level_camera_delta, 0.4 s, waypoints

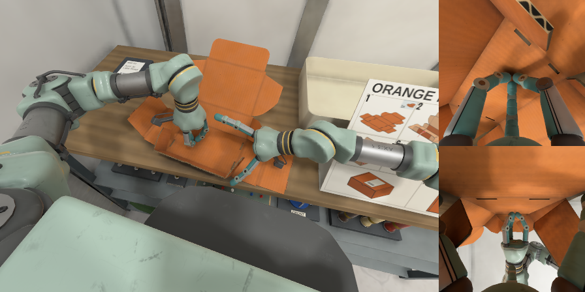R 38 475 332, -78 53 34, -58 -42 -69, 142, tips 0 -109 127, 95 55 129, -95 55 129. L -84 506 376, 0 100 0, -73 0 68, 6, tips 0 11 146, 9 -5 147, -10 -5 147. Base. Head 19 55. Camera 1364, 0 82 57, 100 0 0

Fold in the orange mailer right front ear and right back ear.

R484500509500500500500t500500500i500500500m500500500 L499513500499500500511t500505503i502493504m496497503 B500500500
